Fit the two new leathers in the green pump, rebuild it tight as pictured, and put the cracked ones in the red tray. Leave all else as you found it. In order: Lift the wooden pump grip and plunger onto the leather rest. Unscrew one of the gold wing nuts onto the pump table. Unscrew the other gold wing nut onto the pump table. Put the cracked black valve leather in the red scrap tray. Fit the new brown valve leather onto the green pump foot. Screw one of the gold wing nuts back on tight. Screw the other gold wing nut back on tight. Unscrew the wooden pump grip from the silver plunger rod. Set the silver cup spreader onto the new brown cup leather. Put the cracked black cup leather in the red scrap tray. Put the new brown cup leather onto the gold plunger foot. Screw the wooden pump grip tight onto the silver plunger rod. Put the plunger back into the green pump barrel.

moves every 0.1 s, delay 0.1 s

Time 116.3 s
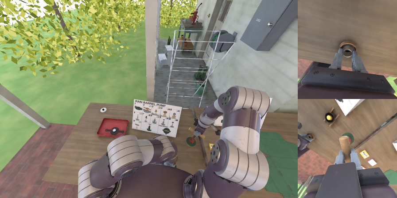C546 R583675338500600500561500579023e569557305 L533733287499598479600500499031e512610290

L499503499
hold
hold
L499501499
L499500498501500500515
L499500498501500500512
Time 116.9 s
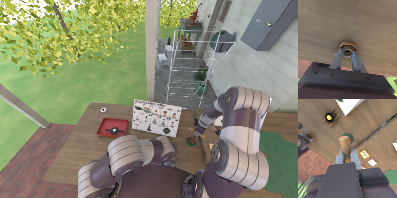C546 R583675338500600500561500579023e569558305 L533733287499598479600500499031e512611290

hold
hold
L499497499
L499489499
L499479502500499500532
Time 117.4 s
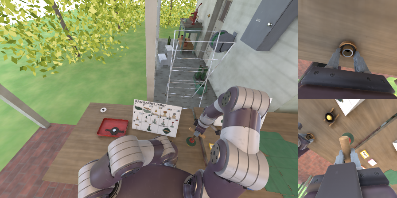C546 R583675338500600500561500579023e569557305 L533733287499598479600500499043e513611289

L503469517502495501500
L507463534505490501500
L510464549506487502500
L512471557506486502500
L513478562507486502500
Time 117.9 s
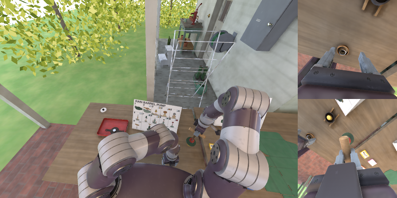C546 R583675338500600500561500579023e569557305 L536716303501599485599501514075e511597295

L513483564508486502500
L513489564508485502500
L513496563507486501500
L509512547506489500500
L505524527505492500500
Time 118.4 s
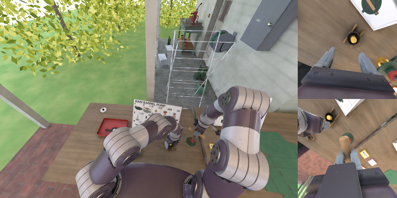C546 R583675338500600500561500579023e569557304 L543711335500600496592501538075e510598307

L502519511
hold
L499500500
hold
hold
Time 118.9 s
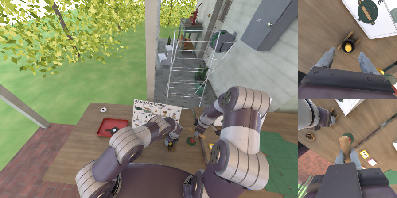C546 R583675338500600500561500579023e569557304 L544718340500600500591500543075e510606310

hold
L499512501
L498524503
L498528502
L499525500
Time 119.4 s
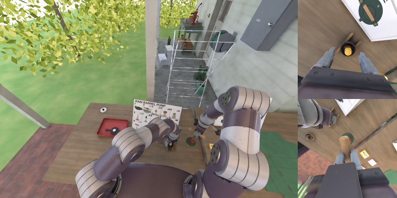C546 R583675338500600500561500579023e569557304 L544724341500600500591500542075e511611311

L499520499
L499514499
L499507499
hold
hold
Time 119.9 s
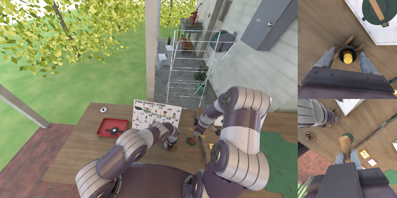C546 R583675338500600500561500579023e569557304 L544733341500600500591500543075e511621312

L499498499500500500460
L499499499500500500460
L498499499500500500460
L499499499500500500490
L499499499500500500490
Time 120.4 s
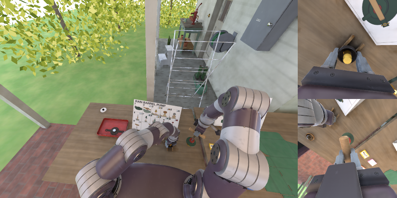C546 R583675338500600500561500579023e569557304 L544733341500600500591500543055e511621312

L499499499500500500490
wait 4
L499492499
L499483499
L499473499
L495468501500497500500
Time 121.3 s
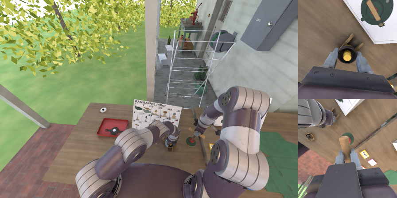C546 R583675338500600500561501579023e569557304 L544728341500600500591500543055e511617311

L478468509500485500500
L457472518500471500500
L444480523499463500500
L440488525499461501500
L438492526500461501500
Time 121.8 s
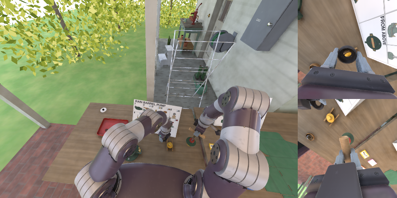C546 R583675338500600500561500579023e569557304 L526715348501600500565500576055e502601316

L438494526500462501500
Re500499500 L438495526500461501500e462496516
L438497526500461501500
L438498526500462501500
L437498526500461501500
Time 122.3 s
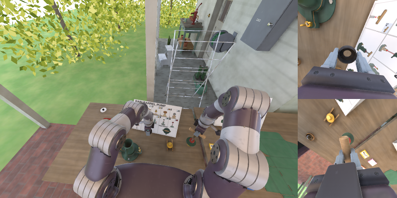C546 R583675338500600500561501579023e570557304 L495713361501600500501500600055e483597325

L437499527500461501500
L437500526501461501500
L438501526501462501500
L438502526500461501500
L438504526500461501500
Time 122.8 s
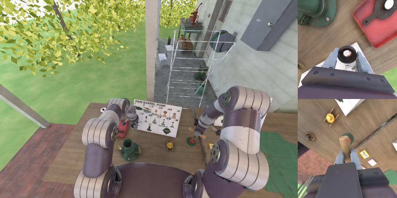C546 R584675338500600500561500579023e570557304 L464713375501600500437501578055e463599332

L437505526501461501500
L438508526501462501500
L441512525501463501500
L456521518501471501500
L473526510501480501500
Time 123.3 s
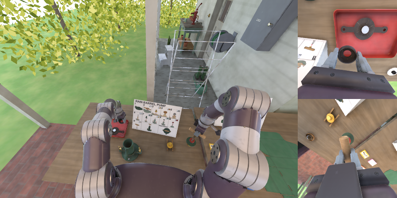C546 R584675338500600500561500579023e570557304 L433718387500600499402501521055e445612337

L487519504501490501500
hold
L499500500501499500500
L500499498
hold
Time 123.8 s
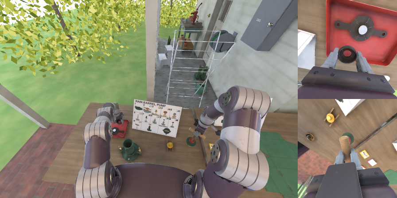C546 R584675338500600500561500579023e570557304 L428724389500600500400500508055e441622337

hold
hold
L500499499
L501499499
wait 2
L500499499
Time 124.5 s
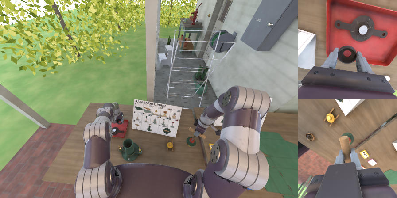C546 R584675338500600500561500579023e570557304 L429725389500600500400500508055e441622337

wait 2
L502510497
L504520496
L503524497501501500500
L501521499
L500517499
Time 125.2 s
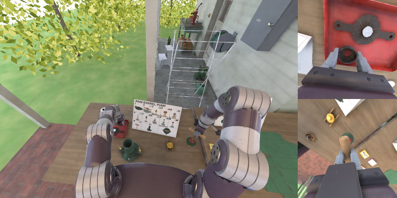C546 R584675338500600500561500579023e570557304 L430733389500600500400500509055e441629337

L500511499
L499505499
hold
hold
R499497500
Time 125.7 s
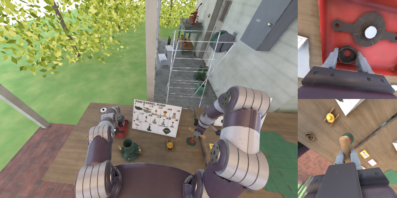C546 R584675338500600500561500579023e570557305 L429736389501600500400500509055e441635337

hold
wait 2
L499501498
L499500498500500501515
L499499498500500501511
hold
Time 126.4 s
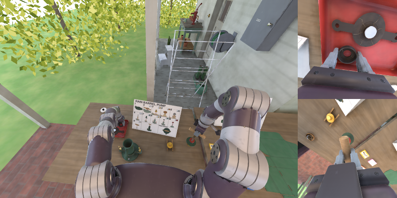C546 R584675338500600500561500579023e570557304 L429736389500600500400500509069e441635336

hold
L500496498
L500482499
L502467496500502500509
L515463483499514499500
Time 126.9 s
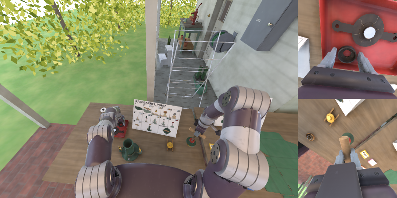C546 R584675338500600500561500579023e570557304 L430734388500600500400500509066e442631336

L530470468497526499500
L540478458497533499500
L544483454497535499500
L544488453496534498500
L544490453496535498500e526478484
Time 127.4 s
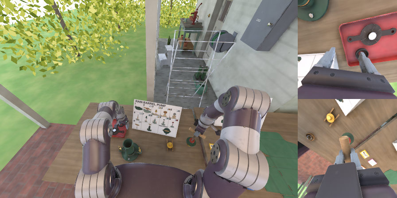C546 R584675338500600500561500579023e570557304 L445720374500600498414501550075e449606334

Re500499500 L543492454497535497500e527481484
L544492453497535497500
L544493452497534497500
L544494453497534496500
L544495453497535496500
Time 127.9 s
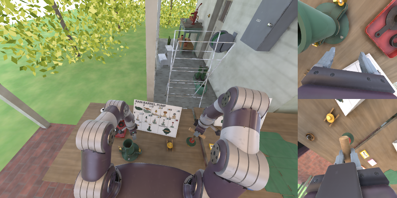C546 R584675338500600500561500579023e570558304 L468716351501600493459506591075e464595326

L544495453497535496500
L543496453497534495500
L543497453497534495500
L543497453497534494500
L544497454497534494500
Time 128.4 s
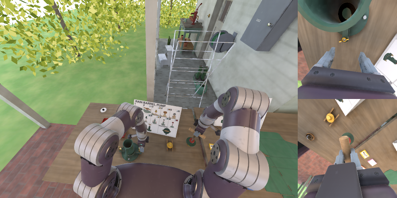C546 R584675338500600500561500579023e570558304 L491714328502599489521511597075e481591315

L544498454498534494500
L544499453498534493500
L543500453497534493500
L543501454497534493500
L544504454497534492500
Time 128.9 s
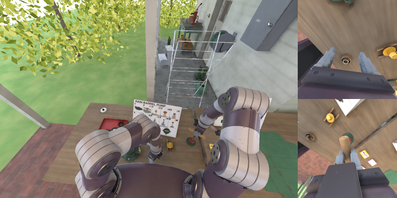C546 R583675338500600500561500579023e569558305 L514714305502599484574509567075e496591299

L542508456498533492500
L531516467498525493500
L518522479498517495500
L507516490
hold
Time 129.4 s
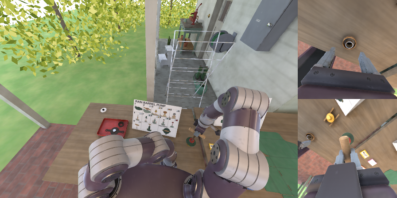C546 R583675338500600500561500579023e569558305 L532721288503598480597502524075e506600287

hold
L499500499500500499500
hold
hold
L500512501
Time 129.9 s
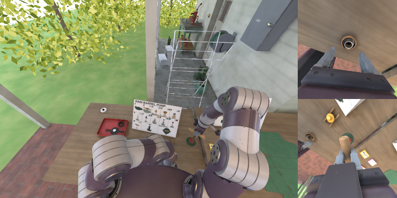C546 R583675338500600500561500579023e569558305 L533723287504598479598500522075e506602287

L501525501
L499529500
L499526500
L499520500
L499514499
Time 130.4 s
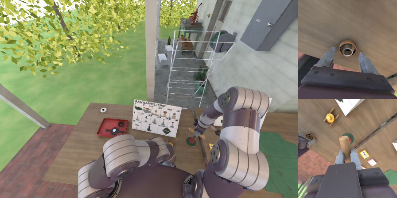C546 R583675338500600500561500579023e569558305 L533734287504598479598501522075e507613288

L499507499
L499502499
hold
L499499499500501500460
L499499499500501500460
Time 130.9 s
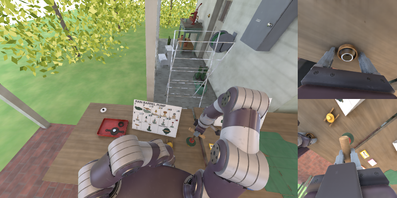C546 R583675338500600500561500579023e569558305 L533738287504598479598500522075e508617288

L499499499500500500460
L499499499501500500490
L499499499501500500490
L499499499500500499490
hold
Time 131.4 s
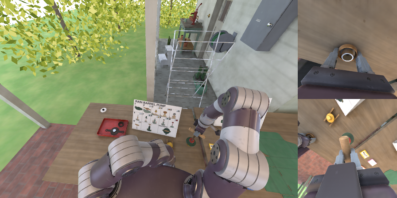C546 R583675338500600500561500579023e569558305 L533738287504598480598501521055e508616288

hold
hold
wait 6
L498490500
L499478502
L503466515500502500500
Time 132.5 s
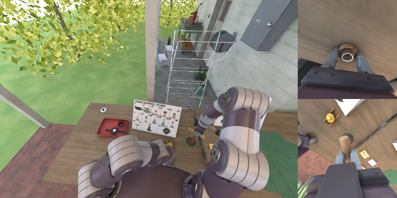C546 R583675338500600500561501579023e569558305 L533736287505598479598500521055e507615288

L506459531500505501500
L509459546500507501500
L511465554500507501500
L512471558500507501500
L513475560501507501500
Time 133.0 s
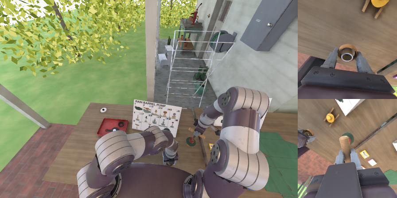C546 R583675338500600500561500579023e569558305 L537718305503598479599500513055e505602297

L513480562501507500500
L513486561501507500500e506513532
Re500499498 L510501549501506500500e509520529
Re500500500 L506515534501504500500e509525522
L502517516e507519513
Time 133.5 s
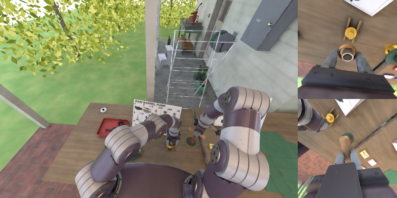C546 R583675338500600500561500579023e569557304 L543710335500598478600501501055e507606312

L500512505
L499506500
L499503499
hold
hold
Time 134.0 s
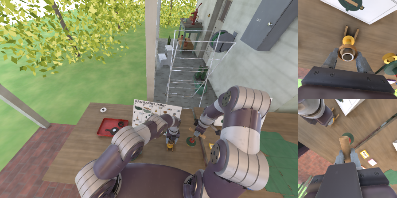C546 R583674338500600500561500579023e569557304 L544716339500598479600500499055e509612316

L499500499
hold
hold
L499498499
L499500499
L499507499
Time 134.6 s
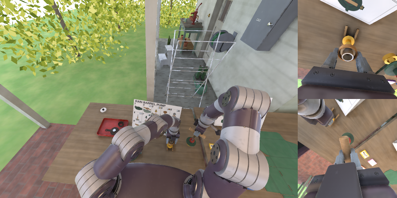C546 R583674338500600500561500579023e569557304 L544716339500598479600500499055e509612315

L499515498
L499517498
L499514498
L499510499
L499507499
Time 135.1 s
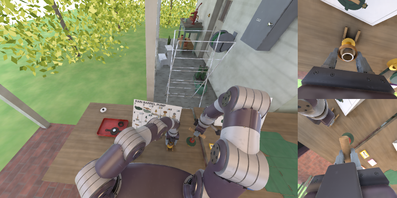C546 R583674338500600500561500579023e569557304 L544723339499598479600500499055e509618315

hold
hold
hold
hold
L499507499
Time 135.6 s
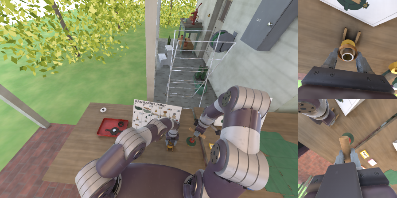C546 R583674338500600500561500579023e569557304 L544725339500598479600500499055e509620316

L499515499
L498517499
Re500500501 L499514500e502512502
L499508499
hold
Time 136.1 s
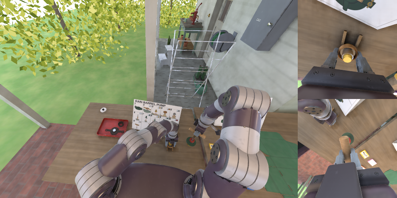C546 R583674338500600500561500579023e569557304 L544732339499598479600501499055e509627316

hold
hold
L499499498500501500520
hold
hold
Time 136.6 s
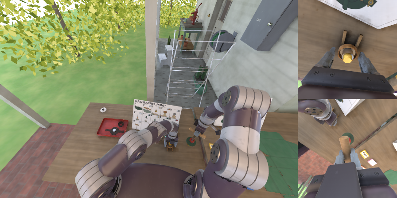C546 R583674338500600500561500579023e569557304 L544732339499598479600500498075e510627316

hold
L499497499
L499492499
R497496499500497500500 L499485499
R489495499500485500500 L499476500
R479492500501471500500 L496470500
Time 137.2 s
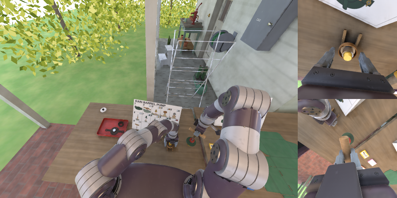C546 R583674338500600500560501580023e569557304 L544730339499598479600500498075e510624316

R470489501501459500500 L482467501503500500500
R465487501500452500500 L466468503505500500500
R463487501500448499500 L454475504506500500500
R463487501500447500500 L447484505506500500500
R463487501500447500500 L444490506506500501500
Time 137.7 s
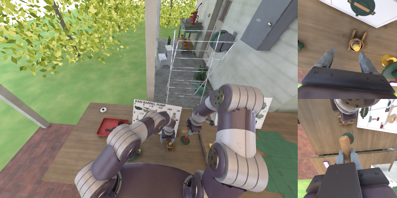C546 R569670339500600500490500600023e560553303 L533715340500599485600499499075e504603317

R463489501500447500500 L443493506506500501500
R462493502501447500500 L443494506506500501500
R464498501500449501500 L445494506506500501500
R473509500500456501500 L452494505505500501500
R484517500500467500500 L462495503504500501500
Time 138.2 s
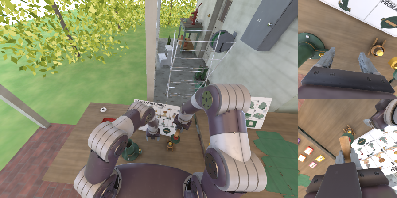C546 R550667340500600500413500549023e550551301 L505711343501600496600499499075e489591319

R493517500500481500500 L478497502
R498510499 L492498500
R500504499
R501501498
R500499499
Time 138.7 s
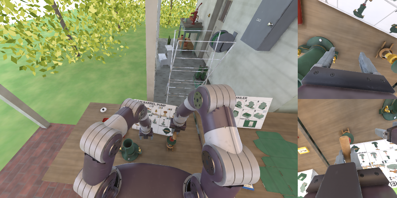C546 R546675340500600499402500520023e548556306 L494710344500600500600500499075e483588319

hold
R499498499
hold
hold
hold
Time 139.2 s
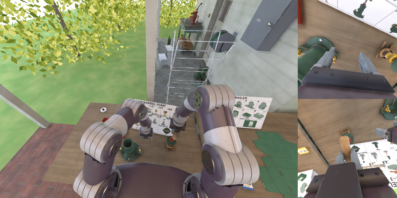C546 R546676340500600499402500520023e548557307 L494710344500600500600500499075e483588319

hold
hold
R500497499
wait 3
R500501499
R501505498
R501507498
R500507499
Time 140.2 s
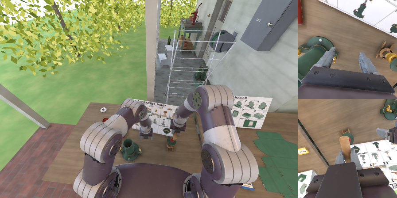C546 R547678340500600499402500520023e548557308 L494710344500600500600500499075e483588320

hold
hold
hold
R500499499500523500500
R500499499500547500500
R500499498500558500500
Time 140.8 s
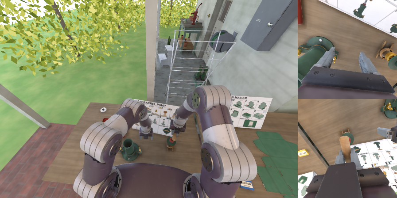C546 R547679340500600500405500532023e548559309 L495710344500600500600500499075e484588320

R500499498500559500500
R499499498500559500500
R499499499499559500500
R500499499499560500500
R500499499500560501500
